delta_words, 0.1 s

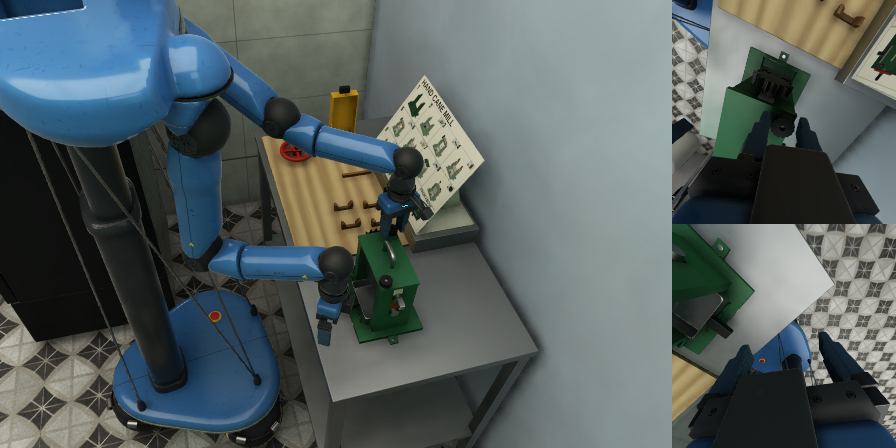R 53 1110 705, 0 100 0, -29 0 -96, 94. L 206 1028 939, -2 100 0, 88 1 48, 39. Base. Camera 1253, 4 73 68, 100 -6 0

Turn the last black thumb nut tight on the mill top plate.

R right 0 L right 0 ccw 6 close 39 B500500500
